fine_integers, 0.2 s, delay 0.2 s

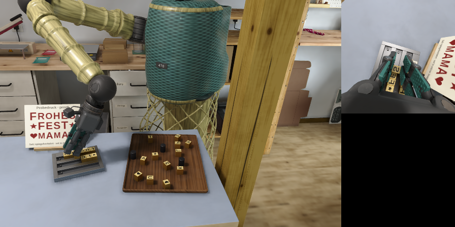R 757 -18 919, 39 -30 -87, -62 -79 0, 21. Base. Camera 1269 607 1460, -79 -40 -47, -48 88 4
75675,-1792,91912,27285,-9459,7271,2101,0,0,0

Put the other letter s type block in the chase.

75491,-1616,89877,27256,-9481,7277,16,6,1,4
